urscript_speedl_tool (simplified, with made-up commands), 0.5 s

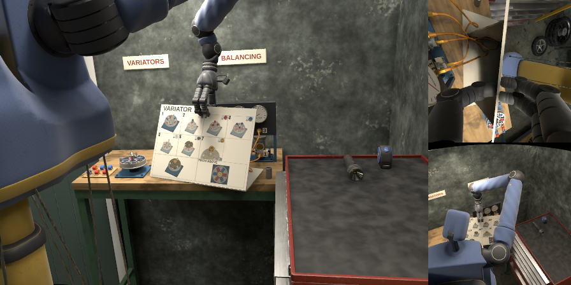R -58 340 1436, -16 92 -36, -38 -39 -84, 0, tips 0 -12 158, 15 9 160, -15 8 159. Base. Camera 579, -2 30 95, 100 7 0

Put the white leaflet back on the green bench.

speedl(in_tool([-0.002, -0.036, -0.012, 0.20, 0.00, 0.00]), a=5)
rq_move(255)
set_thumb([0.000, 0.000, 0.000])
set_index([0.000, 0.000, 0.000])
set_middle([0.000, 0.000, 0.000])
set_base([0.000, 0.000, 0.000])
